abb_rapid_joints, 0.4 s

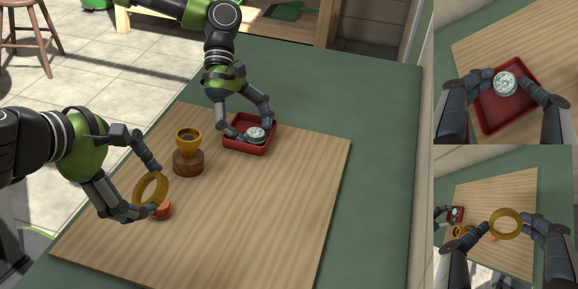R joints 8 10 82 70 -90 54, 605 -117 163, 47 48 -74, 33 -88 -35, 49, tips 0 -35 145, 12 30 146, -12 32 147. L joints 20 6 70 50 -77 13, 593 259 37, 72 -15 -68, -38 -90 -21, 44, tips 0 31 145, 12 -28 146, -12 -33 147. Torso joints 812. Camera 934 -537 622, -38 72 -59, 87 49 4
T_ROB_R: MoveAbsJ [8.3,10.0,81.9,69.9,-90.0,54.3], vmax, fine, tool0;
T_ROB_R: g_MoveTo 49.4;
T_ROB_R: Set_thumb [0.0,-35.1,145.0];
T_ROB_R: Set_index [11.5,30.5,146.3];
T_ROB_R: Set_middle [-11.5,32.2,146.6];
T_ROB_L: MoveAbsJ [19.6,6.2,69.6,50.4,-77.4,13.0], vmax, fine, tool0;
T_ROB_L: g_MoveTo 44.4;
T_ROB_L: Set_thumb [0.0,31.3,144.9];
T_ROB_L: Set_index [11.5,-28.0,146.2];
T_ROB_L: Set_middle [-11.5,-32.5,146.6];
Set_torso [812.5];

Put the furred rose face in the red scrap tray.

T_ROB_R: MoveAbsJ [8.4,9.9,82.0,69.9,-90.1,54.4], vmax, fine, tool0;
T_ROB_R: g_MoveTo 34.8;
T_ROB_R: Set_thumb [0.0,-20.1,142.0];
T_ROB_R: Set_index [11.5,18.5,144.3];
T_ROB_R: Set_middle [-11.5,17.2,143.6];
T_ROB_L: MoveAbsJ [17.7,2.6,83.8,49.1,-83.3,22.2], vmax, fine, tool0;
T_ROB_L: g_MoveTo 53.3;
T_ROB_L: Set_thumb [0.0,35.8,145.4];
T_ROB_L: Set_index [11.5,-34.4,146.2];
T_ROB_L: Set_middle [-11.5,-34.6,146.7];
